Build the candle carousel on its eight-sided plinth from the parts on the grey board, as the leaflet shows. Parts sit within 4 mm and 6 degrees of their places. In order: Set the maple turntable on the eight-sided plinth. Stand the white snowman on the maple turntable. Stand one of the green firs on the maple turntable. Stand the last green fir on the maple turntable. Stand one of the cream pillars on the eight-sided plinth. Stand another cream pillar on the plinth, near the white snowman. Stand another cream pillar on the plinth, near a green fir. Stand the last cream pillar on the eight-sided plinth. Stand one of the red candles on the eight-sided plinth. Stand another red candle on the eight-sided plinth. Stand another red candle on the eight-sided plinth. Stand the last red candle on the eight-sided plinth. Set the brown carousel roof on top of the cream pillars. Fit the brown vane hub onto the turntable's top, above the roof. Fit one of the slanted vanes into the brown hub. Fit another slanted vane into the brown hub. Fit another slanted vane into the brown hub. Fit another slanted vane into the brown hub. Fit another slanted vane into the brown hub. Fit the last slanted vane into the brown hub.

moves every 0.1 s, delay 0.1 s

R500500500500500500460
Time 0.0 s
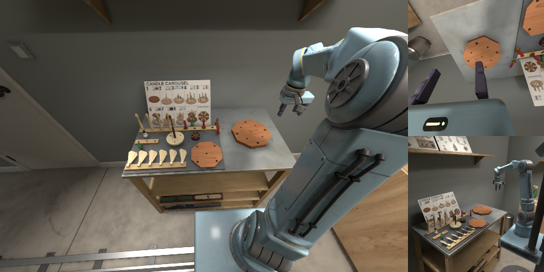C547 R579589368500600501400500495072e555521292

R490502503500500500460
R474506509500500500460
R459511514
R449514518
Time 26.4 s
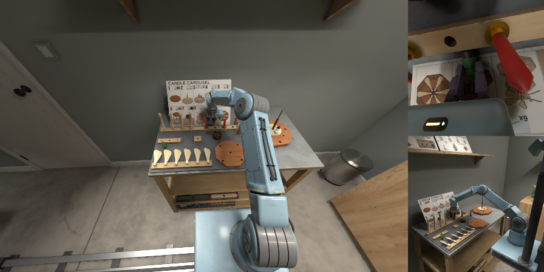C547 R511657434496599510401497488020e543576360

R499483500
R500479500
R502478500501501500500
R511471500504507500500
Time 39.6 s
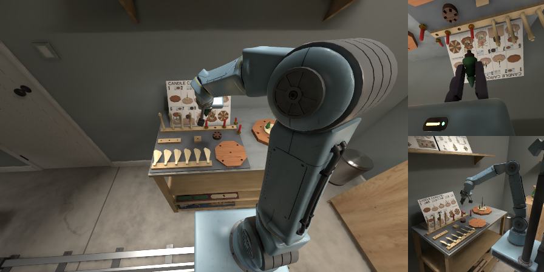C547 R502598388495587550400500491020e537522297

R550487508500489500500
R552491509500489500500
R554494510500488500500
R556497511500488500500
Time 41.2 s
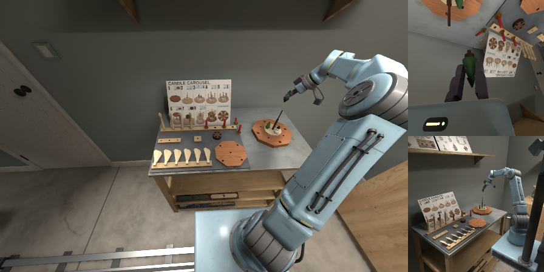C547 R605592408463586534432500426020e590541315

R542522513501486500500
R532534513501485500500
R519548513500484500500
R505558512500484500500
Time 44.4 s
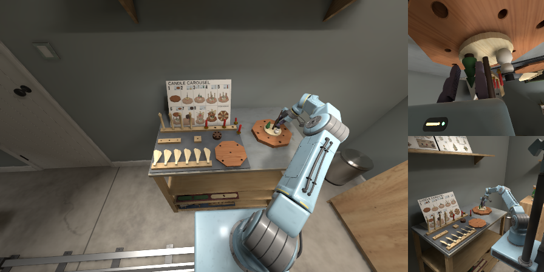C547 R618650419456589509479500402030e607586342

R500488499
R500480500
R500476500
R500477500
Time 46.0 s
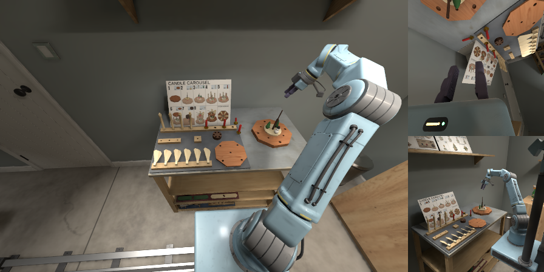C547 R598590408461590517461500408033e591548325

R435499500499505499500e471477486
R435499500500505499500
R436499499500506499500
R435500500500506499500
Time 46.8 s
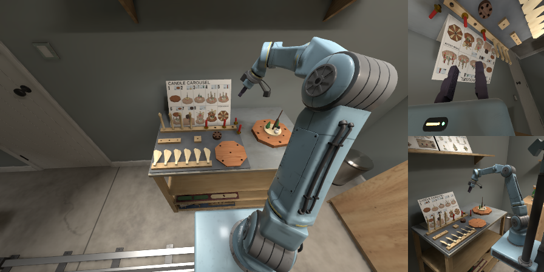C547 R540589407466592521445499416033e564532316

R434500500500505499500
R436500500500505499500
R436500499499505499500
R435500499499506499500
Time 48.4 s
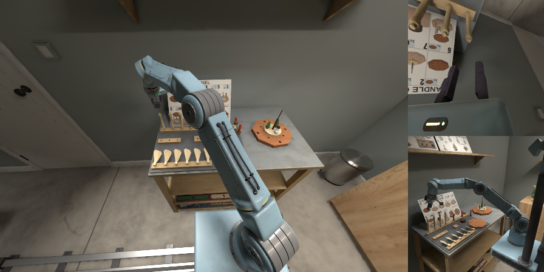C547 R432606411478594527419498441033e499558335

R496541515500504500500
R499526510500503500500
R500513505
hold
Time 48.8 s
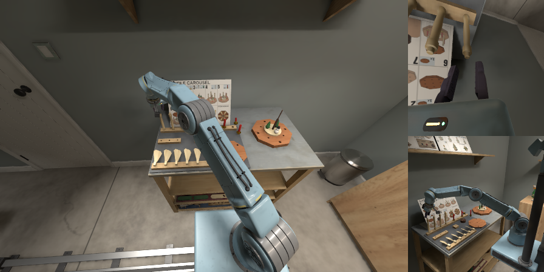C547 R430621416480594527416498446033e494570341

hold
R501499500
R501501500
R501508501501500500500
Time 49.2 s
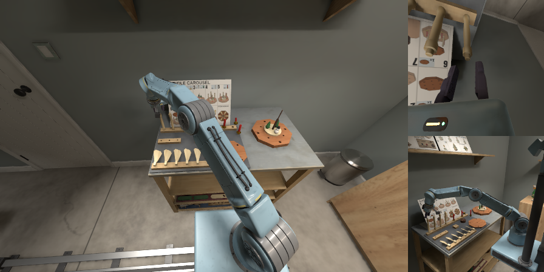C547 R430622417480594528416498446033e494571341

R501516501
R501520501501500500500
R500519501
R501515501
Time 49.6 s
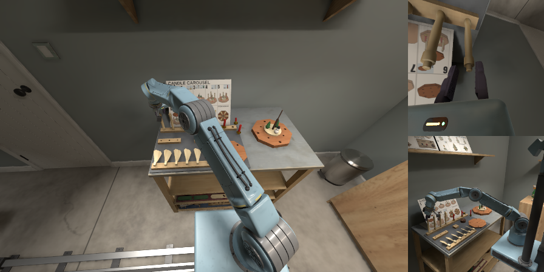C547 R430629417480594529416499446033e494571342

R502510501
hold
R500501500
R500501500500500499467
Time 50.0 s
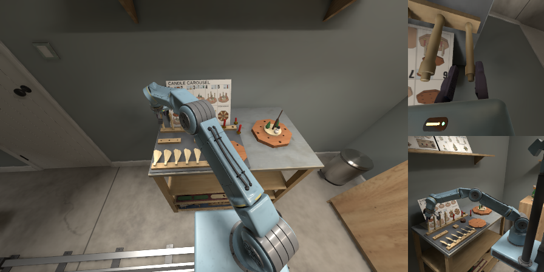C547 R431632417480594529416499446033e495572342

hold
R500500500500500500500
hold
hold
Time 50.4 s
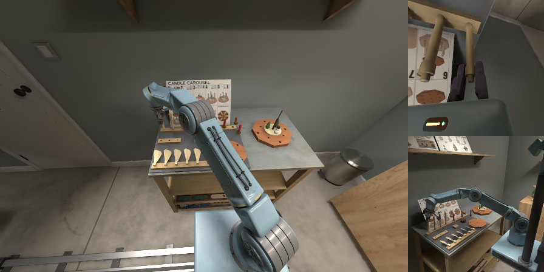C547 R431632417480594529416499446017e494572342

hold
hold
hold
R500491500
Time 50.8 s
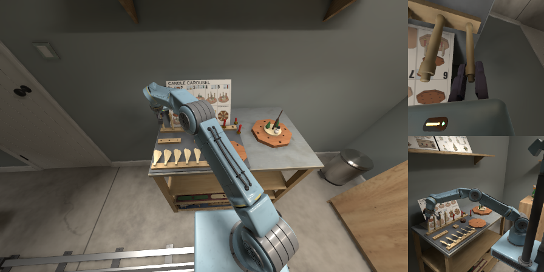C547 R431632417480594529416499446016e494572342

R500482500
R500478499
R500478499
R500468496500501500500
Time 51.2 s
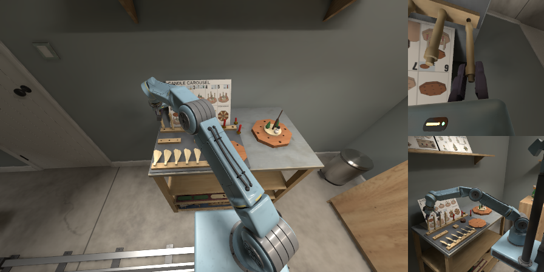C547 R431625417480594529416499446016e494570341

R501457492
R501447489500501500500
R502442488500502500500
R504439487500502500500
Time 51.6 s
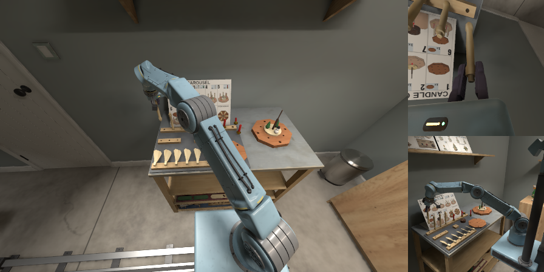C547 R432605414481594529415499447016e494565338

R509440488500502500500
R522446490
R534452492499502500500
R544464496
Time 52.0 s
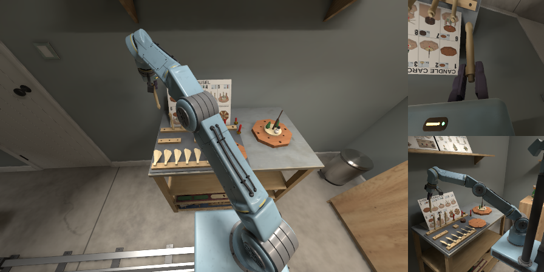C547 R439580409481594530414499450016e496559333

R548480500500502500500
R554489501500502500500
R560494502e545469486
R562499504500501499500
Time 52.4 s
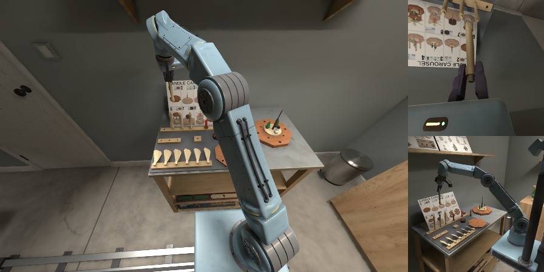C547 R461571408482593531412499452016e511544328

R563500505500502500500
R562499504500502500500
R563500504
R563500504499502500500
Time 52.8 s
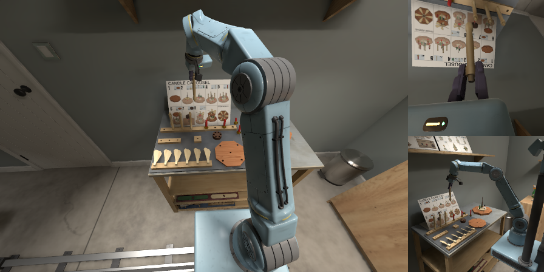C547 R485571410483593531411499454016e529534321

R563499504
R563500505500502499500
R562500504
R562500504500501500500
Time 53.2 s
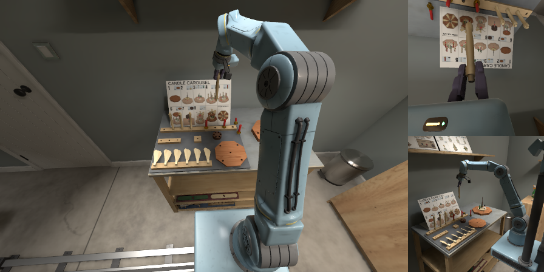C547 R517571412484594531410500456016e540531317

R564500504500502500500
R563500504500502500500
R562500504500502500500
R563500504
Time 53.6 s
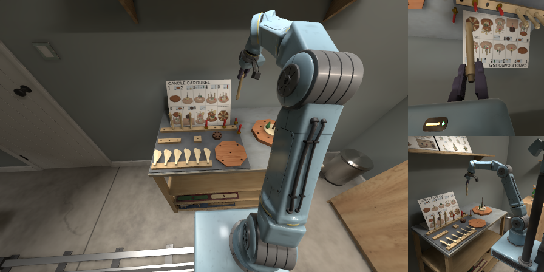C547 R545571414485594532409500459016e551530317

R562500504500501500500
R562500505500502500500
R562500505500502500500
R563501504500502500500
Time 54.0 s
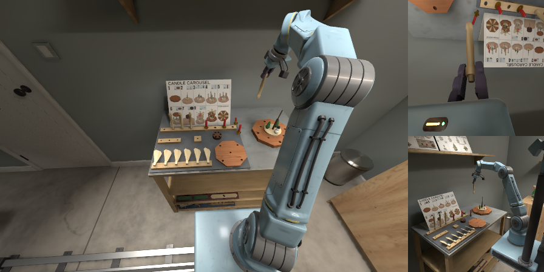C547 R572571416486594532408499461016e561534321

R564501504
R562504505500502500500
R561509507500502500500
R556521509500502499500
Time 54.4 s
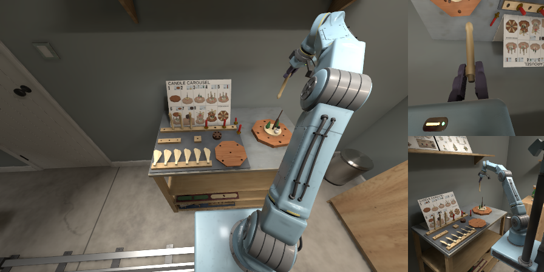C547 R600572419487594532407499463016e574542328

R548534511500502500500
R535546512500502500500
R522555512500502499500
R509560512501502499500
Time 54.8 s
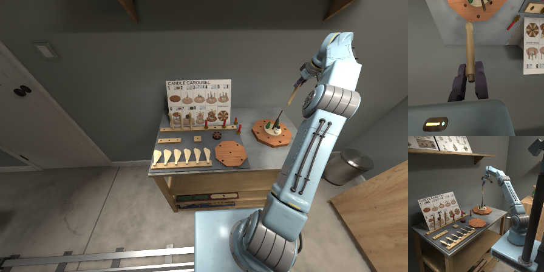C547 R619588423488594533406499466016e586556336

R502562513501502500500
R498559512
R497556511500501500500
R497545509500502499500
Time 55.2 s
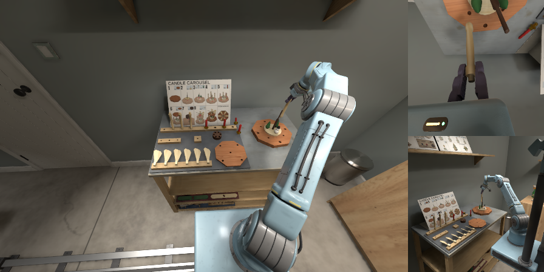C547 R621615429488594533405500468016e589561339

R498531506
R499517503
hold
hold
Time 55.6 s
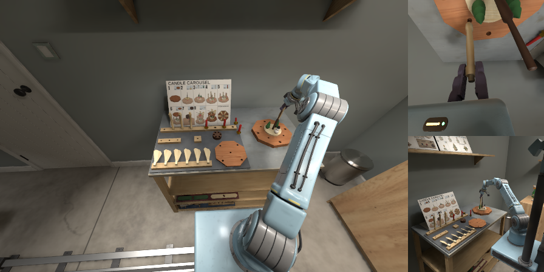C547 R620627431490594533405500469016e590565342

hold
hold
R499502500
R499504500
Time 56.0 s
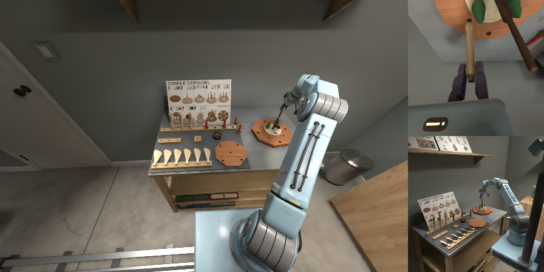C547 R620627431490594534405501469016e590565342

R499505500
R499505500
R499504500
R500504500
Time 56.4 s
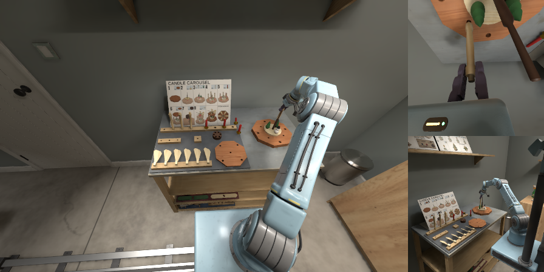C547 R619629431490594534405501469016e590566342

R500505500
R500505500
R500505500
R500505499
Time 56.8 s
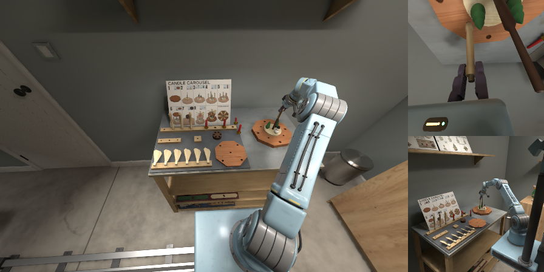C547 R619631431490594534405501469016e590566342

R500505500
R500504500500500501500
R500504500
hold
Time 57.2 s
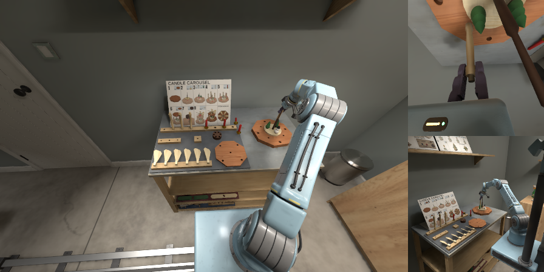C547 R620633431489594534405500469016e591567342

hold
R500501500500500500510
R500500500
R500499500
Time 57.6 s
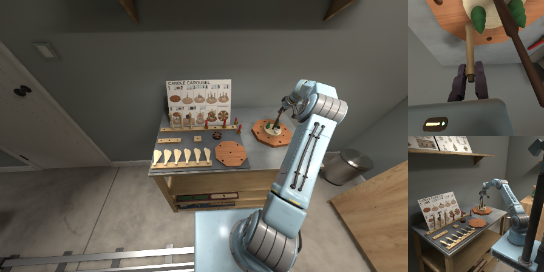C547 R620633431489593534405500469019e591566342

R499496500
R499486500
R499475500
R500469500
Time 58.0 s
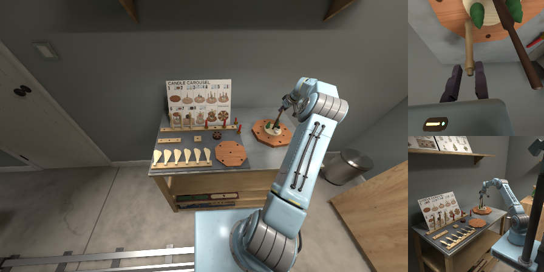C547 R619628431489593534405500469026e590566342

R497471500500500500507
R478483499499500500500
R457494497
R443499496498500500500
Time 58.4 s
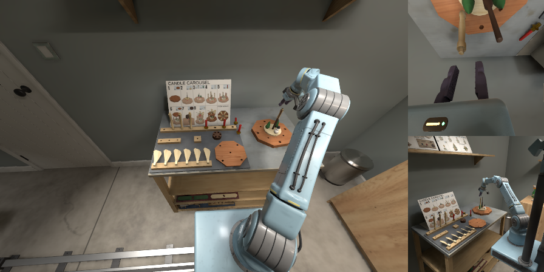C547 R612619431489594533405500469033e587561340

R438500495498500499500
R435500496498500499500
R433500495498500500500
R434500495498500500500
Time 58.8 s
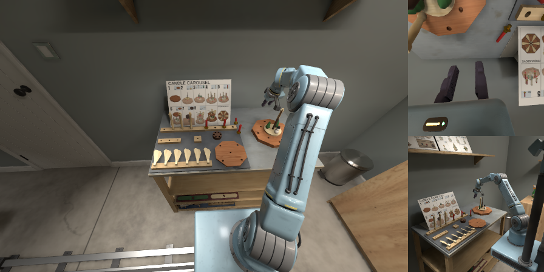C547 R589619429490594531405500469033e572550337

R435500495498500499500
R435500496498500499500
R435500496498500500500
R434500496497500500500
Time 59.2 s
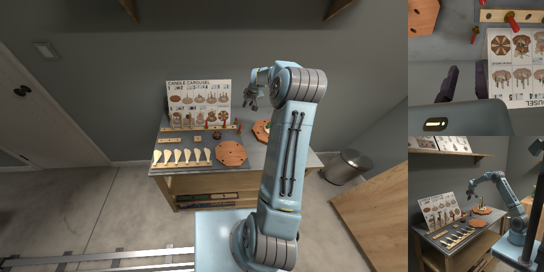C547 R556619426491595528405500470033e557544335

R434500495
R435500496498500499500
R435500496498499499500
R435500496498499499500
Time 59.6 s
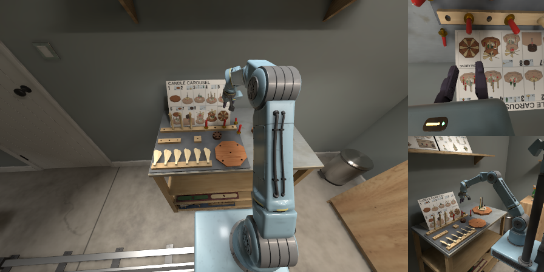C547 R526619424492597525405500470033e542543335

R435500495498500500500
R434500495498500500500
R434501496498500500500
R434500496498500499500
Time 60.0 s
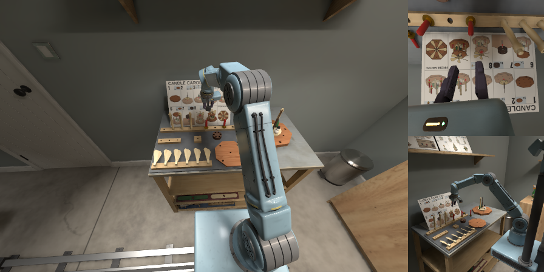C547 R498619422492597522405499469033e527546336

R434500496498500499500
R433500495498500500500
R435501495498500500500
R437501496
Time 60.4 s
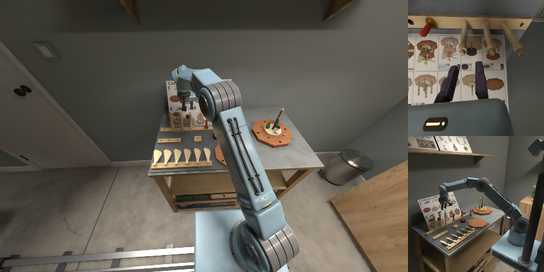C547 R468619420493598518405499469033e511554338

R441502496499500500500
R458505497499500500500
R476509498499500500500
R490507500
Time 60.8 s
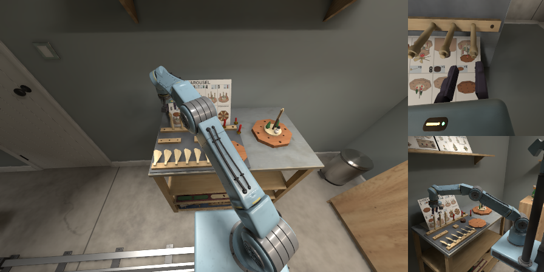C547 R447620418494598516405499470033e496569341

R497503500
hold
hold
R500509500
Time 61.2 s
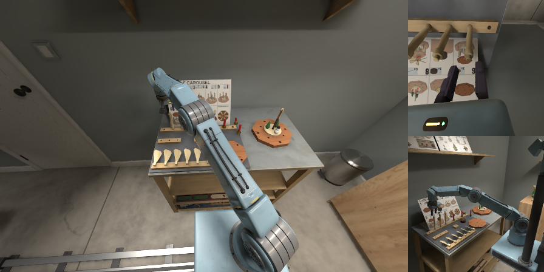C547 R445622418493598516405499470033e494572342

R500518501500499500500
R501522501
R501520501
R502515500
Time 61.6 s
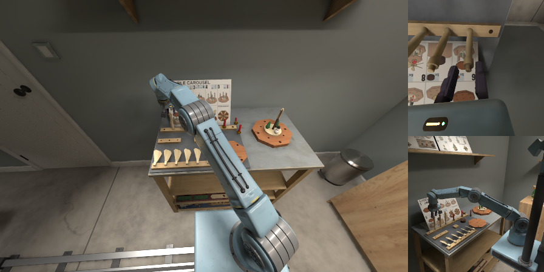C547 R445629418493598516405499469033e494572342

R502510501
R502504501
hold
hold
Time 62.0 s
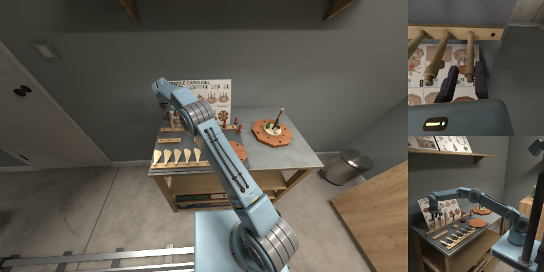C547 R446633418493598516405499469033e494573343

R500500500500500500467
R500500500
hold
hold
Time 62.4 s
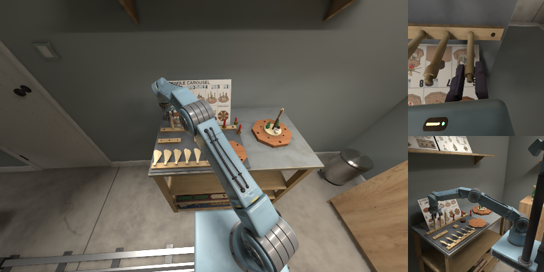C547 R446633418493598516405498469017e494573343

hold
hold
hold
hold
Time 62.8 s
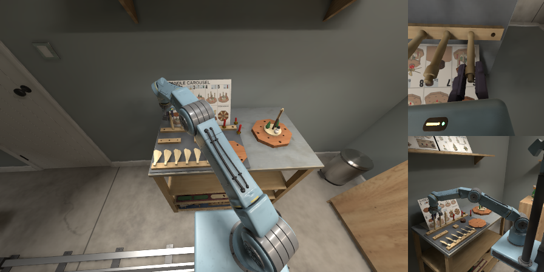C547 R446633418493598516405499469016e494573343

R500491500
R500482500
R500478500
R501481498
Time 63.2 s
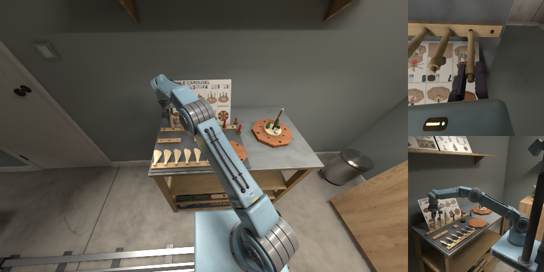C547 R446628419493598516405499469016e494572343

R506485487500501500500
R511488474500502500500
R522489471500502500500
R541493478500502499500
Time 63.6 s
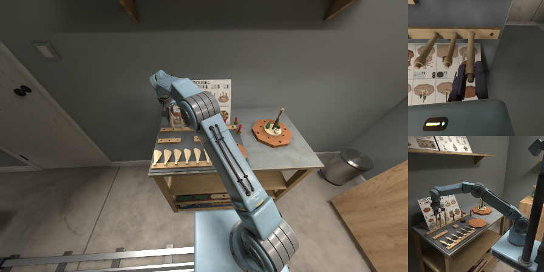C547 R450622411493598517404498471016e497562337

R557496486499502499500
R563498491499503500500
R562499494
R563500495500502500500
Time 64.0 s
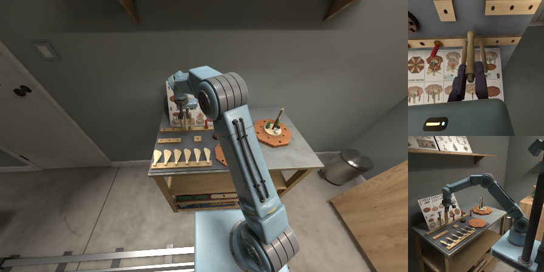C547 R474620405494598517403499474016e511545329

R563500495500503499500
R562500495500503499500
R562500495500502500500
R563500495500502500500
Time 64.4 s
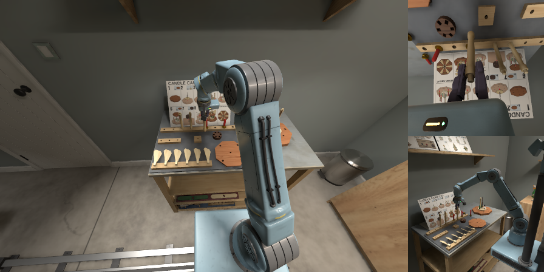C547 R498620403495598517403499477016e525537324

R561499495500502500500
R562499495500502500500
R562500496500502500500
R562500495499503500500
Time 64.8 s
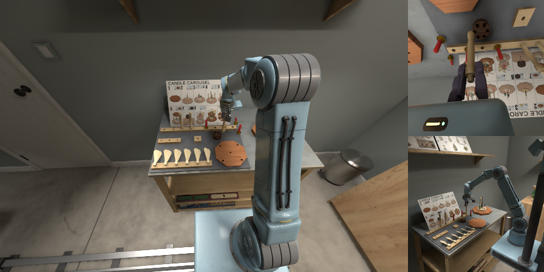C547 R529620401496598518402499480016e538533321

R563500495500503499500
R562500495500502499500
R561500495500502500500
R562500495500503500500
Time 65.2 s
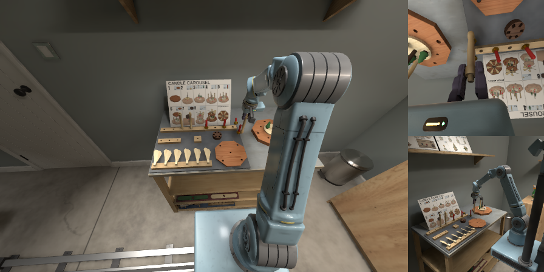C547 R557620399497598517401500484016e549531319

R562500495500503500500
R562500495500502500500
R562500495500502500500
R562500495500503500500
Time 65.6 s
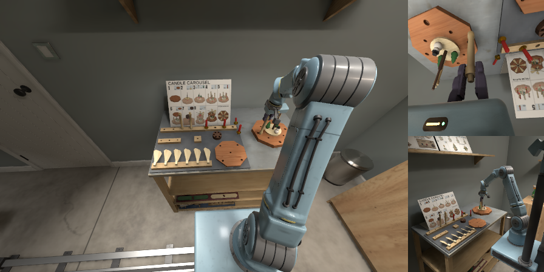C547 R585620397497598518401499488016e560533319

R562500496
R562501496501502500500
R557504502501503500500
R548512514500503499500
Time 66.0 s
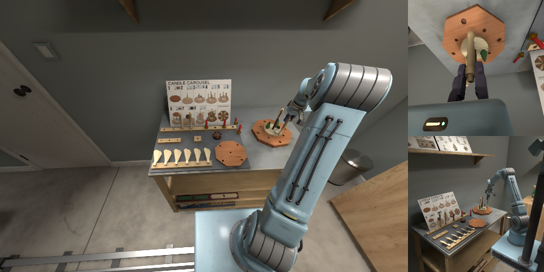C547 R613620396498598518400499492016e573537322

R533517523500502499500
R516516523500502499500
R504511516
R499505509
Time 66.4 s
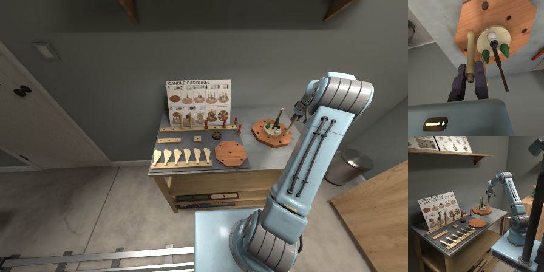C547 R624626403499598518400500495016e582548330

hold
hold
hold
R499501500500500501500
